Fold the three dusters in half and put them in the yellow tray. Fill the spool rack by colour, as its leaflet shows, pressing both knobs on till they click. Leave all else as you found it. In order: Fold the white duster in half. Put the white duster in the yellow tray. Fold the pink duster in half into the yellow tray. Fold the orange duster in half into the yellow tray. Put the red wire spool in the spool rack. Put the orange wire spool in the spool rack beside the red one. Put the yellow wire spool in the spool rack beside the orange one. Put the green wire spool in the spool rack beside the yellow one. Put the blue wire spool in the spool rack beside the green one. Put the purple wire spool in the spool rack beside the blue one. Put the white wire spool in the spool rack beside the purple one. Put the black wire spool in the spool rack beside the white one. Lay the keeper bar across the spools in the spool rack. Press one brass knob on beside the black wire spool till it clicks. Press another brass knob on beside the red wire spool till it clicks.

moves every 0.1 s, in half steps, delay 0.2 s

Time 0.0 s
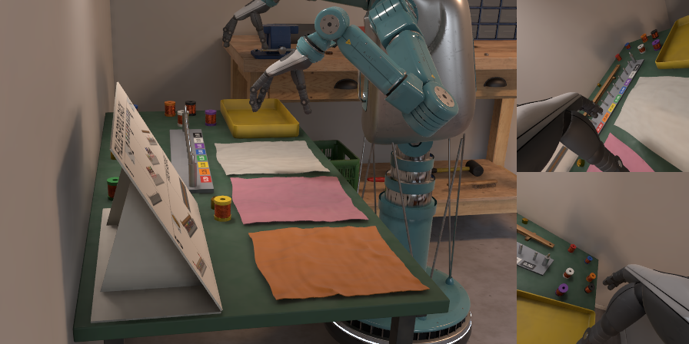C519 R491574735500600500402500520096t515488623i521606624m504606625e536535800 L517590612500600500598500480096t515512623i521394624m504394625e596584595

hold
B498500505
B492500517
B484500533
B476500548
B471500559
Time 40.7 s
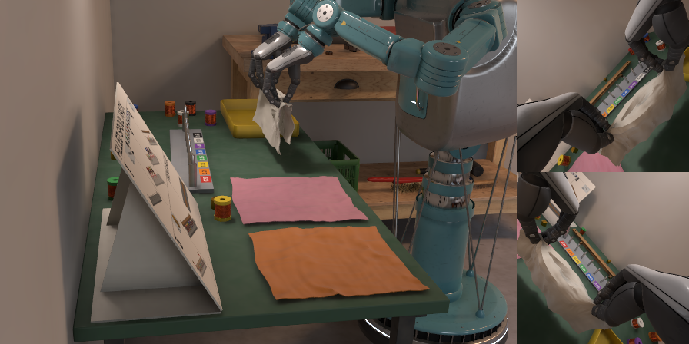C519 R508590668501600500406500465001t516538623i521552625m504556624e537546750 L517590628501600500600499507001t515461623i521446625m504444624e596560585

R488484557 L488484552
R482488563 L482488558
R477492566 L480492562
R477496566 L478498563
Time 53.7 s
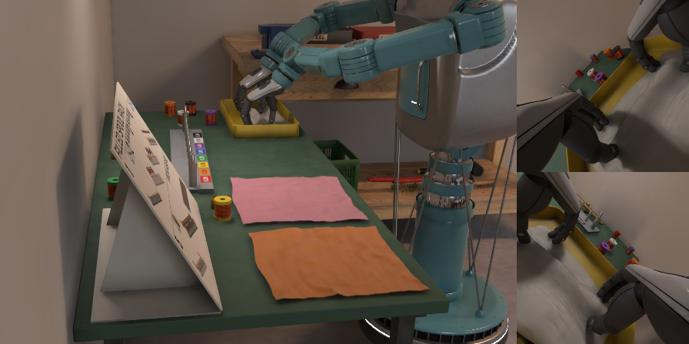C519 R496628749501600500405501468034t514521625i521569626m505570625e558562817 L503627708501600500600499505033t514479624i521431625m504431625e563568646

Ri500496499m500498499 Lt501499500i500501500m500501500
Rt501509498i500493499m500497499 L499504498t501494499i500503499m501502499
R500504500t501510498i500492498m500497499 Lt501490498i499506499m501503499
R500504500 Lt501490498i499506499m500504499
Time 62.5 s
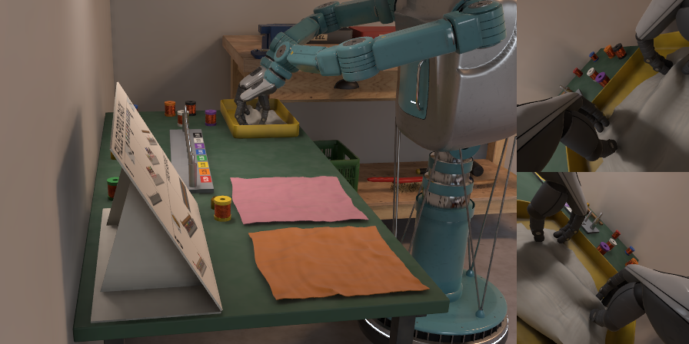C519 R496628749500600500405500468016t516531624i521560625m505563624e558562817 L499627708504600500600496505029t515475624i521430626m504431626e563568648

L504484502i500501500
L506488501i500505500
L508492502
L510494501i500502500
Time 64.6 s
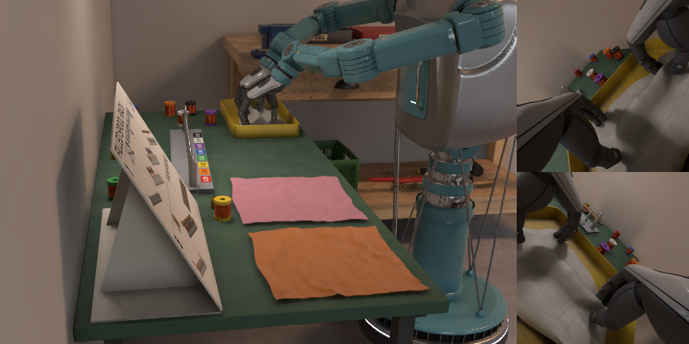C519 R496628749500600500405500468016t516531624i521560625m505563624e558562817 L503626709503600500600497505054t515487624i521419625m504419625e563568646

L500508500
L500510500
L500512500
hold
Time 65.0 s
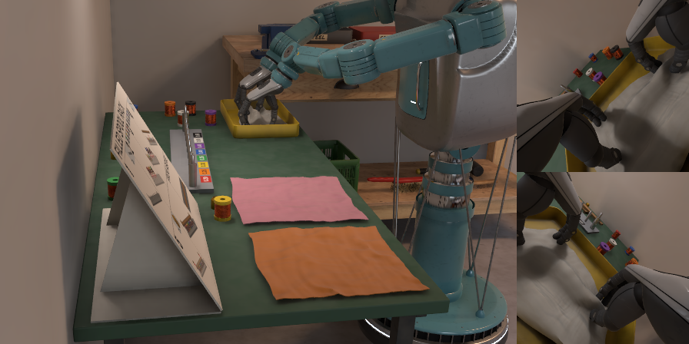C519 R496628749500600500405500468016t516531624i521560625m505563624e558562817 L503627709502600500600498505054t515487624i521419625m504419625e563569647

L502510499
hold
Li501499501
Lm500498501
Li501498501
hold
Lt500495500i500504500m500504500
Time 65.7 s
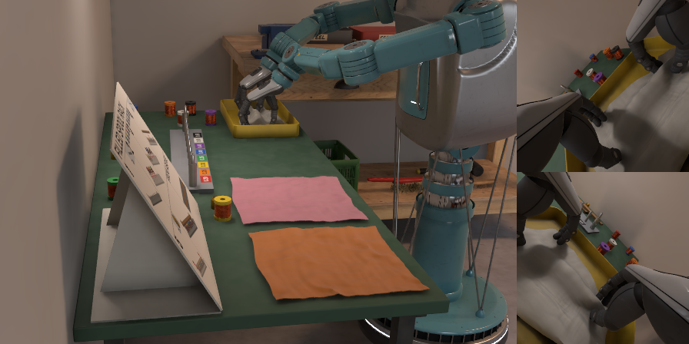C519 R496628749500600500405500468016t516531624i521560625m505563624e558562817 L503627709501600500600499505053t515488624i521419626m504419625e563569646

Lt500490500i500510500m500510500
L502510499t500488500i500512500m500512500
Lt500489500i500513500m500511500
Lt500497499i500503499m500501499
Lt501493498i500505498m500502499
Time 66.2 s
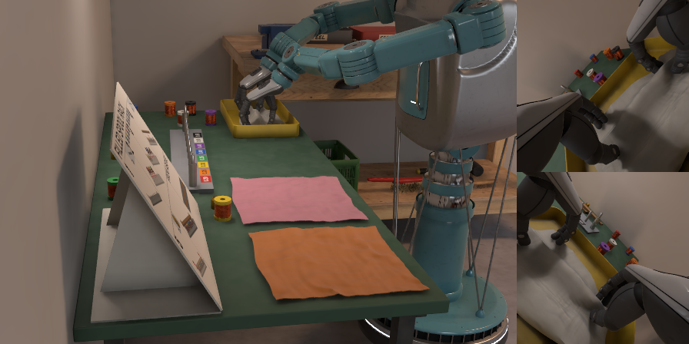C519 R496628749500600500405500468016t516531624i521560625m505563624e558562817 L503627709501600500600499505039t515480624i521425626m504427625e563569646

Lt501491498i500507498m500503499
hold
hold
L502508499t500497500m500502500
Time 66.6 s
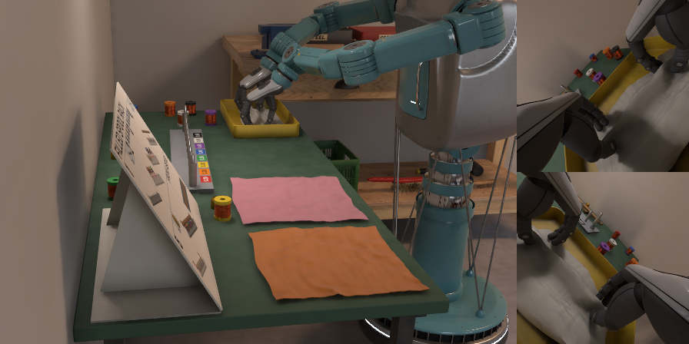C519 R496628749500600500405500468016t516531624i521560625m505563624e558562817 L503628709502600500600498505024t516471623i521433624m504432624e563569646

L502510499t500497500i500502500
Lm500502500
Lt500496499i500503500m500502500
hold
Lt500498500i500502500
Lt499501501i500500501
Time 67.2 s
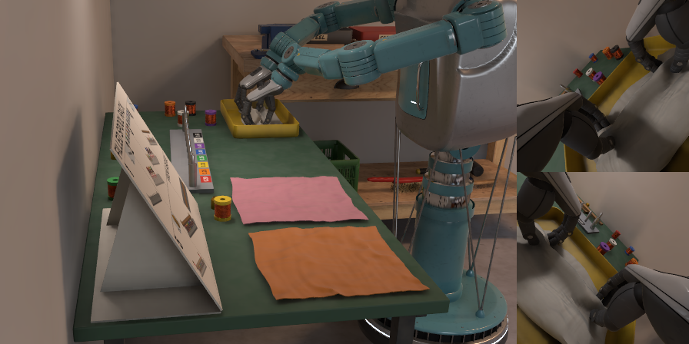C519 R496628749500600500405500468016t516531624i521560625m505563624e558562817 L503628709502600500600498505016t516467623i521437624m504435624e563569647

L502510499t499502501m500500501
Lt499503501
hold
hold
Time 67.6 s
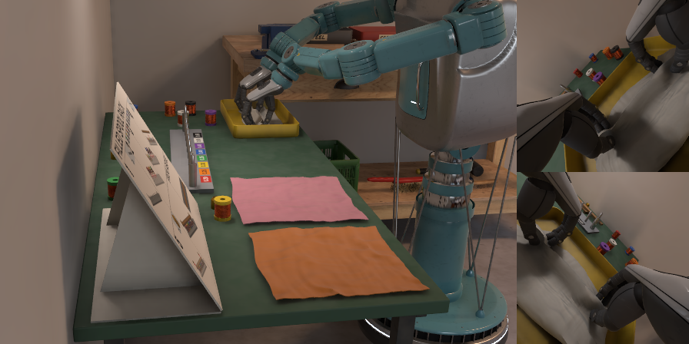C519 R496628749500600500405500468016t516531624i521560625m505563624e558562817 L503628709502600500600498505015t516468624i521439625m504437625e563569647

hold
Rt500502500i500499500m500499501 Lt500499500i500501500m500501500
R498504501t500506499i500496499m500498500 L502508499t500495499i500503500m500502500
Rt500509498i500494498m500497499 Lt500493498i500504499m500503499
R500504500m500496499 L502506499t500493498
R500504500t500506499i500496499 Lt500495499i500503499m500503500
R500504500
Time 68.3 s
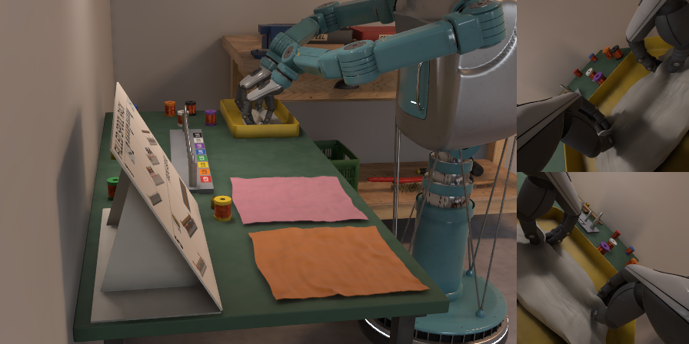C519 R496628749500600500405500468007t516536623i521556624m505561624e558562817 L503628709502600500600498505009t516464623i521441624m504439624e563569647

Li500502500m500501500
R500506500t500505498i500496499m500497499 Lt500498500i500503500m500501500
Lt500497500m500501500
Lt500497499m500502500
Lt500496499i500503499
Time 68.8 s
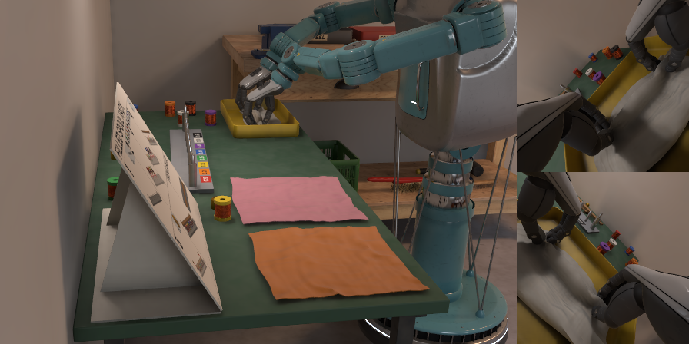C519 R496628749500600500405500468005t515537623i521555624m505559624e558562817 L503628709502600500600498505004t516461622i521443624m504441624e563569647

Li500504499m500503500
hold
Lt500496499
Lt500495499
Li499503499
Lm500502499
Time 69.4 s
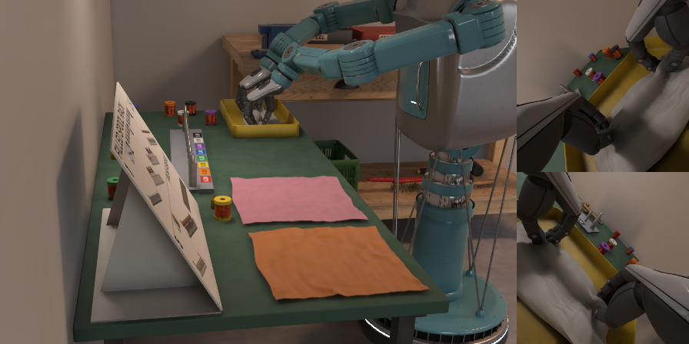C519 R496628749500600500405500468005t515537623i521555624m505559624e558562817 L503628709502600500600498505002t516460623i521444624m504443625e563569647

Li500504499
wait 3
L499504498
hold
hold
R501502502 L501500497499500503500t500495499
R501498502 L501496497499500506500
R500492500 L498494497t500494498
R500488500 L497490499i499504499m500503500
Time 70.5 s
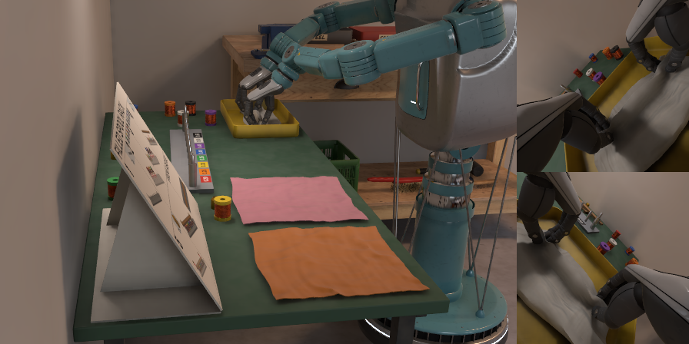C519 R496628749500600500405500468005t515537623i521555624m505559624e558562817 L503627709501600500600499505001t516460623i521444624m504444624e563569646

R498486501 L497486499
R497484499 L497484499
R497480499 L497480499i500505499
R497478499 L497478499t501494498i500505498
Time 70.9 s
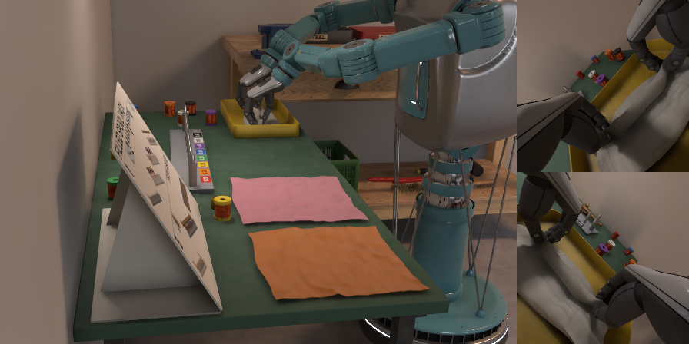C519 R496625749500600500405500468003t515538622i521554624m505558624e559561817 L503625709500600500600500505000t515459623i521445625m504445625e563569646

R494474499t501504499 L496474500
R494470499 L494470499m500502499
R494466499 L496466500
R494464499 L496464500
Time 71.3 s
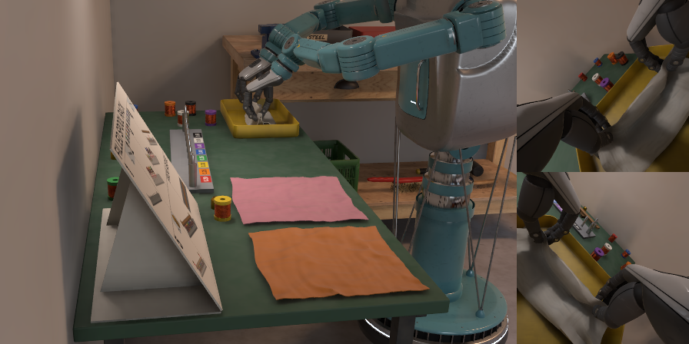C519 R495620749500600500405500468002t515538622i521554624m505558624e558560818 L502620709500600500600500505000t515459623i521445625m504445625e562566645

R494460499 L494460499
R493458500 L493458500
R493458500 L494458499e494472499
R494460499 L494458499
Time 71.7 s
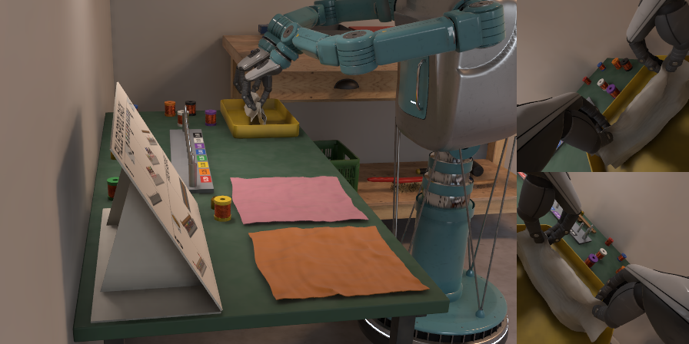C519 R494612749500600500405500468002t515538622i521554624m505558624e558557818 L501612709500600500600500505000t515459623i521445625m504445625e561563645

R494460499 L493460497
R494462499 L493462500e496470500
R494466499 L494466499e494464499
R494470499 L496470500e496468500
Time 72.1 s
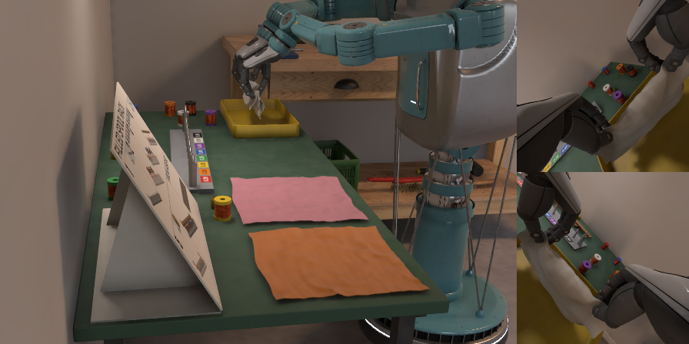C519 R493604749500600500405500468002t515538622i521554624m505558624e557554818 L500603708500600500600500505000t515459623i521445625m504445625e560558645

R497478499 L497478499e497480499
R497484499 L497486499
hold
L500498500
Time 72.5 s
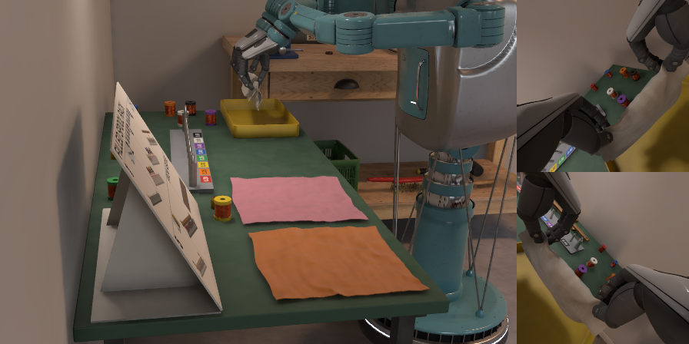C519 R492598748500600500405500468002t515538622i521554624m505558624e556552817 L499598708500600500600500505000t515459623i521445625m504445625e560551645

hold
R500500500
hold
hold
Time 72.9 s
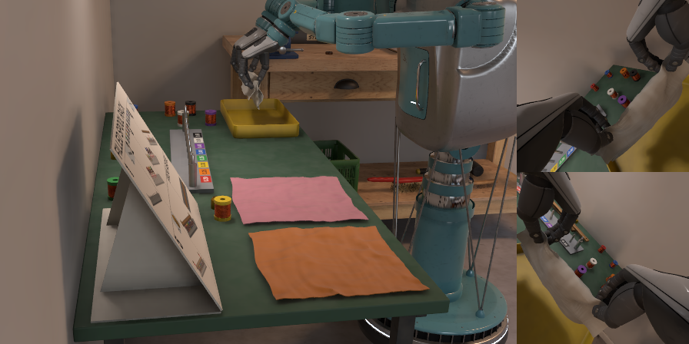C519 R492597748500600500405500468002t515538622i521554624m505558624e556552817 L499597708500600500600500505000t515459623i521445625m504445625e559551645

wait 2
R504504500 L503504501
R510510501 L507510500
R515516502 L512516500
R521518503e510500508 L516518499
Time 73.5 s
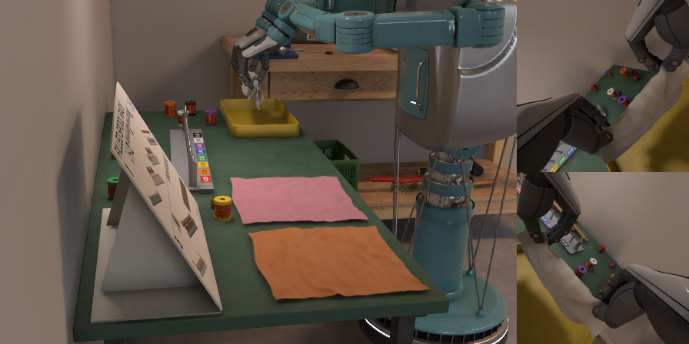C519 R492598748500600500405500468002t515538622i521554624m505558624e556552817 L499598708500600500600500505000t515459623i521445625m504445625e559551645

R524522504502498499500e512498511 L519522500
R525522503 L522524501500498500500
R527526502 L523526502
R527526502 L522526501
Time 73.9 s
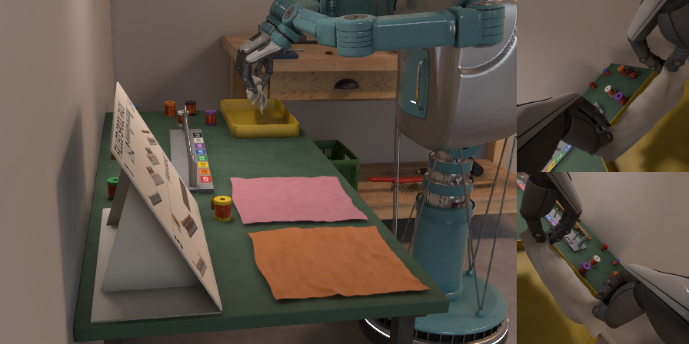C519 R496601749500600500405500468002t515538622i521554624m505558624e558552819 L502601708500600500600500505000t515459623i521445625m504445625e560553643

R525528503 L520526502
R523528502 L519528500
R518532503 L513532502
R511534503 L507536500
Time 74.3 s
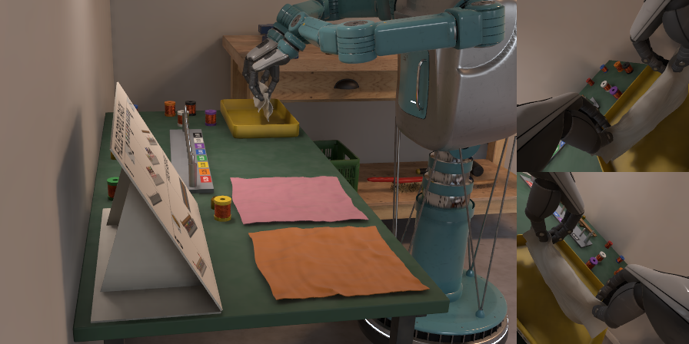C519 R502607749500600500406501467002t515538622i521554624m505558624e561554821 L507607709500600500600500505000t515459623i521445625m504445625e560557642

R503536501 L502536499
R492532498 L493532497
R481526495 L482526497
R471518495 L472520496
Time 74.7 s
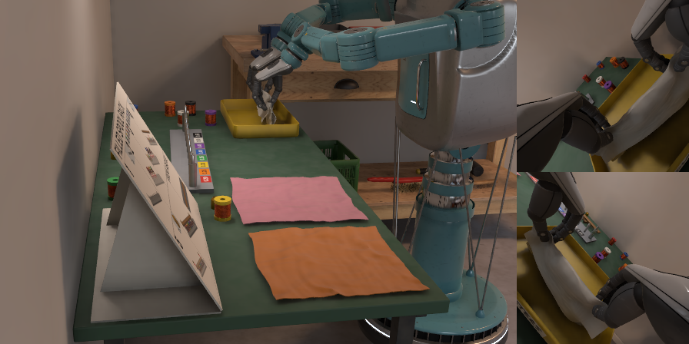C519 R504614750501600500406501467002t515538622i521554624m505558624e562556822 L509614709500600500600500505000t515459623i521445625m504445625e561561642

R466514495 L465514493e497498511
R466512495 L465512493
R466512495 L465512493
R469514496 L468514494
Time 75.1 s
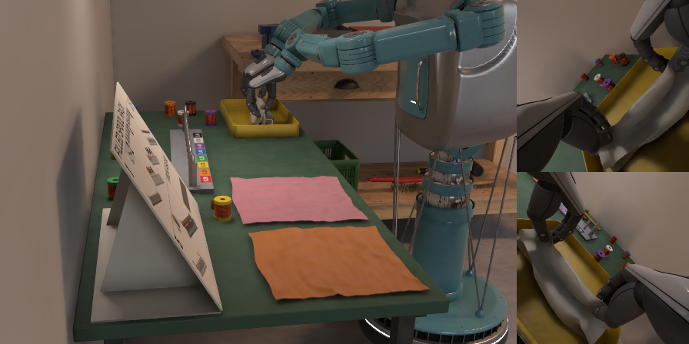C519 R499618749501600500406501467002t515538622i521554624m505558624e559559819 L503618708500600500600500506000t515459623i521445625m504445625e561562644

R476516496e486500485 L475514497
R485518498 L483516496
R494514499 L493516497
R500512500 L500514500
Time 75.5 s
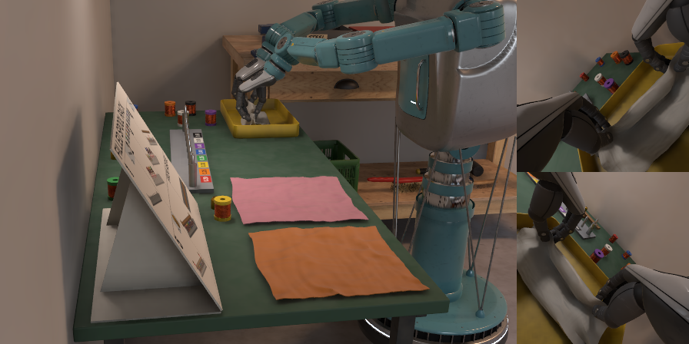C519 R493621748501600500406501467002t515538622i521554624m505558624e556560815 L497621707500600500600500505000t515459623i521445625m504445625e561563647

R501506502
hold
hold
hold
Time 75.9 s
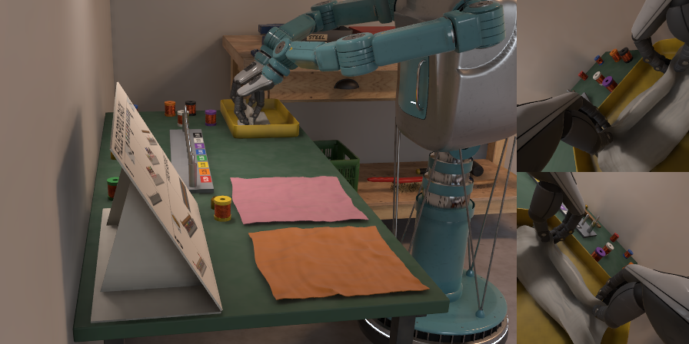C519 R492624747501600500406501467002t515538622i521554624m505558624e556560815 L496624706500600500600500506000t515459623i521445625m504445625e562565647

Rt500502499i499499499m499500500
Rt500496501i500506501m500505501
Rt500488502i500513501m500510501
Rt500486502i500514501m500511501
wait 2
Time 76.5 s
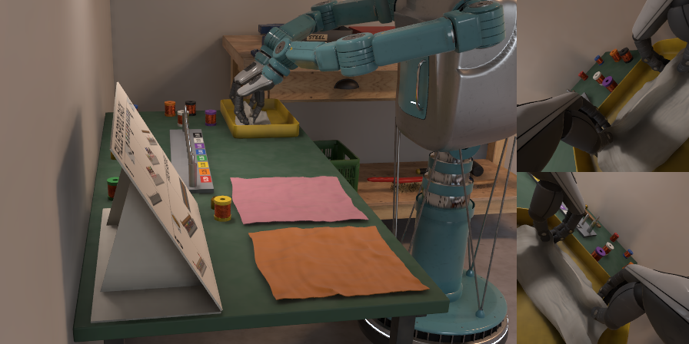C519 R492624748501600500406501467016t515532624i521563625m504564625e556560815 L496624706500600500600500506000t515459623i521445625m504445625e562565647

hold
Rm500501500
Rt500499500
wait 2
R497500499
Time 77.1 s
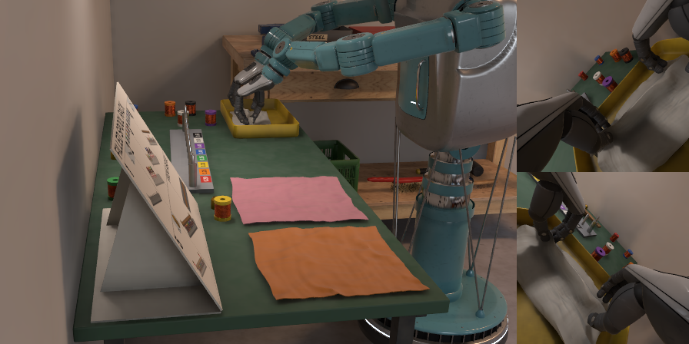C519 R492624748501600500406501467031t515524624i521569625m504570625e556560815 L496624706500600500600500506000t515459623i521445625m504445625e562565647

R494500499
R494498499
R496494498
R497488499
R499484498
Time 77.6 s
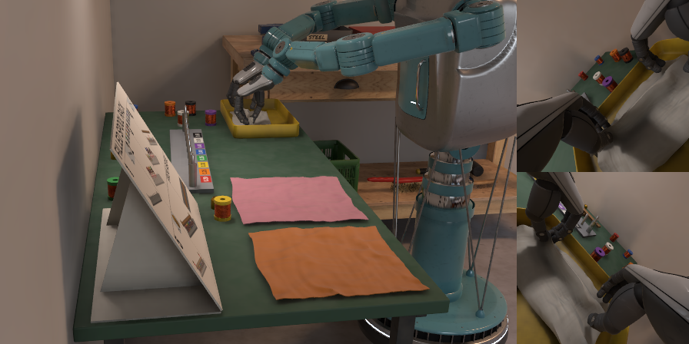C519 R491623748501600500406501467031t515524624i521569625m504570625e555560814 L496624706500600500600500506000t515459623i521445625m504445625e562565647

R500480500
R500476500
R501470502
R503466501
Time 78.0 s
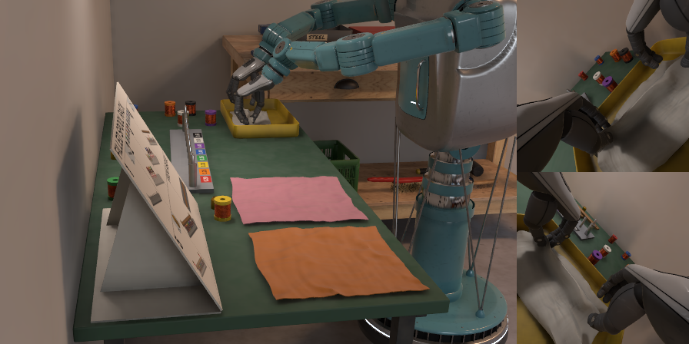C519 R491620747501600500406501467031t515524624i521569625m504570625e555559815 L496624706500600500600500506000t515459623i521445625m504445625e562565647

R504466500
R504470500
R506474501
R503478501
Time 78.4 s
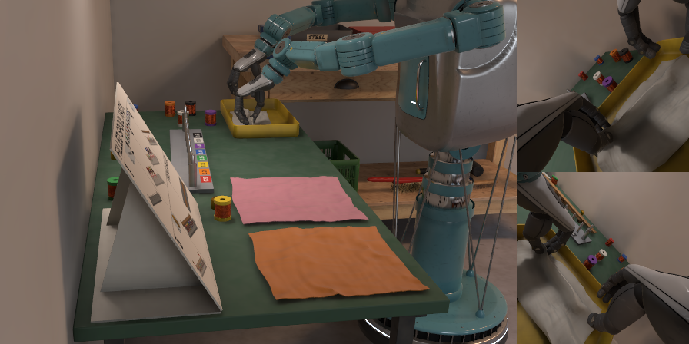C519 R492613747501600500406501467031t515524624i521569625m504570625e556557816 L496624706500600500600500506000t515459623i521445625m504445625e562565647

R503484501
R500492500
hold
hold
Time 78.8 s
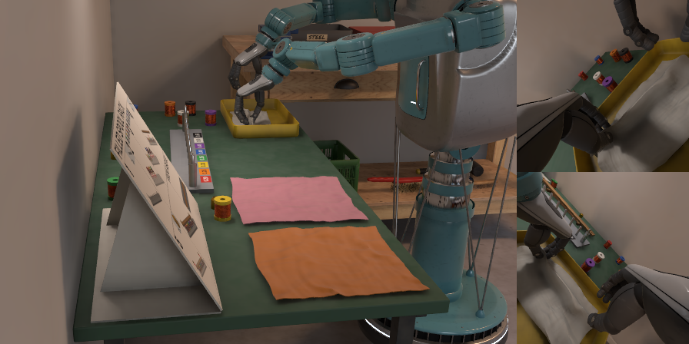C519 R492609748501600500406501467031t515524624i521569625m504570625e556555816 L496624706500600500600500506000t515459623i521445625m504445625e562565647

R500500500
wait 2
L503500501
L506498501
L511496503
L515494502
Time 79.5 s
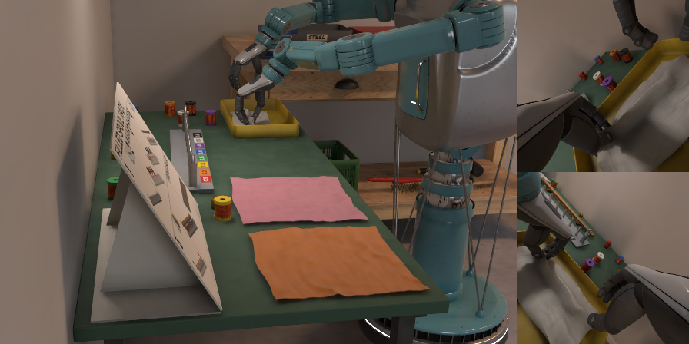C519 R492609747501600500406501467031t515524624i521569625m504570625e556555816 L496624707500600500600500505000t515459623i521445625m504445625e562565647

L518496503
L518498503
L521500503
L521502503
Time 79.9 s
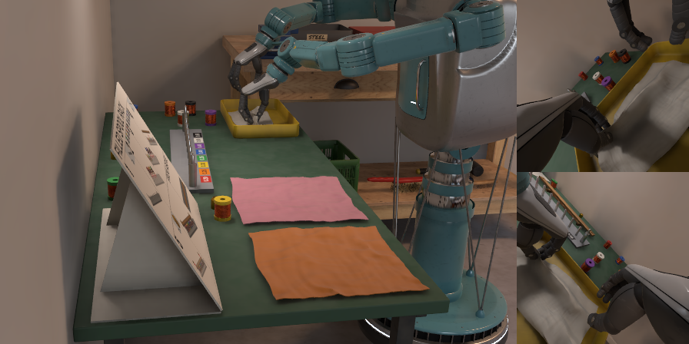C519 R492609747501600500406501467031t515524624i521569625m504570625e556555816 L500623707500600500600500506000t515459623i521445625m504445625e562565646

L518504503
L514504503
L511502503
L507502500e499494498
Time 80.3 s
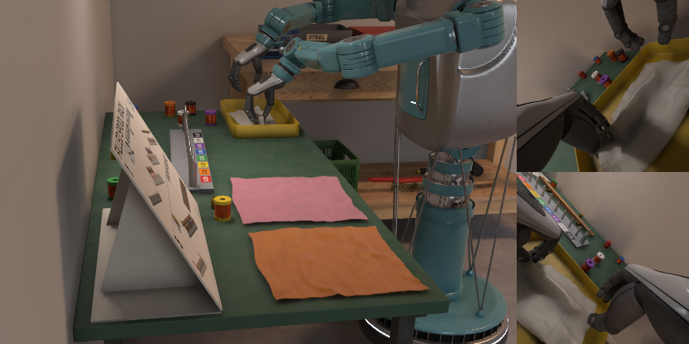C519 R492609748501600500406501467031t515524624i521569625m504570625e556555816 L504623708500600500600500506000t515459623i521445625m504445625e562565644

L504502500
hold
hold
hold
